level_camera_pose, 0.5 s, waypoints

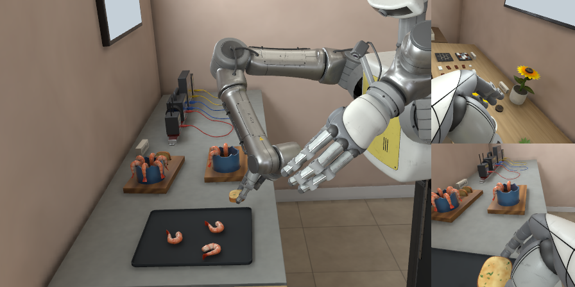R 27 642 1265, -61 79 6, 14 3 99, 37, tips 12 12 134, 16 81 136, 7 47 71, -11 46 62. L 119 309 720, -70 65 30, 37 -3 93, 104, tips 9 10 133, 25 -112 135, 6 -113 135, -11 -113 131. Camera 756, -3 36 93, 100 7 0
R507661566439579506514503599037t500500500i500500500m500500500r500500500 L530577430430565530537497593104t500500500i500500500m500500500r500500500

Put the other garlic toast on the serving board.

R506651581460588526559503581022t499506499i500493500m500500501 L530577430430565529537497593104
